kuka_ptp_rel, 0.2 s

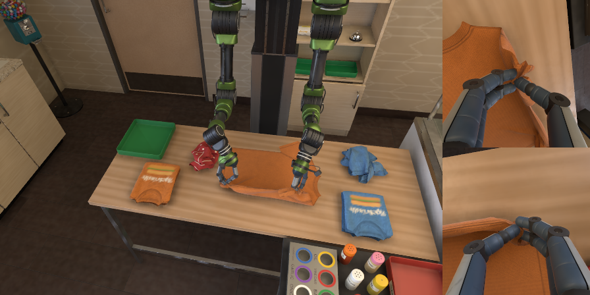R joints -3 8 96 40 -80 87, 608 -127 71, 41 0 -91, -3 -100 -2, 0, tips 0 -3 140, 12 7 144, -12 8 145. L joints 0 5 104 19 -60 150, 604 191 97, 24 0 -97, 88 -43 21, 0, tips 0 6 141, 12 -8 144, -12 -7 144. Torso joints 650. Base. Camera 1407 96 1190, -66 -19 -73, -22 97 -6

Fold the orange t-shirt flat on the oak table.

R: PTP_REL {A1 -0.10, A2 -3.42, A3 3.04, A4 0.18, A5 2.63, A6 -2.18}
L: PTP_REL {A1 0.03, A2 -3.91, A3 3.47, A4 0.23, A5 2.51, A6 -0.35}
